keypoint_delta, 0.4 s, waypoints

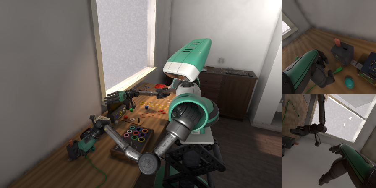R -225 468 917, -97 13 -18, 12 -35 -93, 96, tips 15 -12 123, 21 106 124, 4 106 125, -13 107 122, -28 104 102. L -333 688 694, -15 97 19, 77 -1 63, 12, tips 17 -28 106, 17 -66 108, 7 -44 74, -10 -40 66, -21 -39 59. Base. Camera 746, 0 41 91, 100 0 0

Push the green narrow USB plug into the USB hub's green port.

Rt500500500i500500500m500500500r500500500l500500500 L494516508t500501500i500500500m500500500l500500499 B500500500
